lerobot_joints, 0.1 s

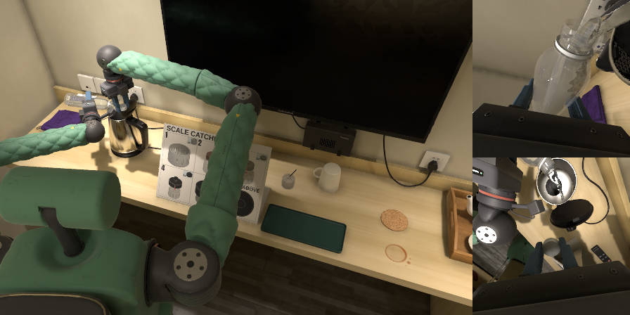R joints 102 16 -89 87 -79 95 -159, 796 104 299, 0 0 -100, 76 -65 0, 29. L joints 80 50 -89 110 -11 -80 4, 925 283 232, 95 32 1, 0 2 -100, 54. Torso joints 553. Base. Camera -382 -350 1205, 71 1 -70, 2 -100 0
{"right_j1.pos": 102.4, "right_j2.pos": 16.1, "right_j3.pos": -89.3, "right_j4.pos": 86.7, "right_j5.pos": -78.8, "right_j6.pos": 94.7, "right_j7.pos": -158.6, "right_grip.pos": 26, "left_j1.pos": 79.5, "left_j2.pos": 49.5, "left_j3.pos": -89.3, "left_j4.pos": 110.0, "left_j5.pos": -10.8, "left_j6.pos": -79.7, "left_j7.pos": 3.9, "left_grip.pos": 49, "t1.pos": 552.8, "forward.pos": 0.0, "left.pos": 0.0, "turn_left.pos": 0.0}

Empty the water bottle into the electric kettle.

{"right_j1.pos": 102.4, "right_j2.pos": 16.1, "right_j3.pos": -89.3, "right_j4.pos": 86.7, "right_j5.pos": -78.8, "right_j6.pos": 94.7, "right_j7.pos": -158.6, "right_grip.pos": 0, "left_j1.pos": 79.9, "left_j2.pos": 49.5, "left_j3.pos": -89.6, "left_j4.pos": 110.1, "left_j5.pos": -11.0, "left_j6.pos": -79.8, "left_j7.pos": 2.6, "left_grip.pos": 45, "t1.pos": 553.0, "forward.pos": 0.0, "left.pos": 0.1, "turn_left.pos": 0.0}
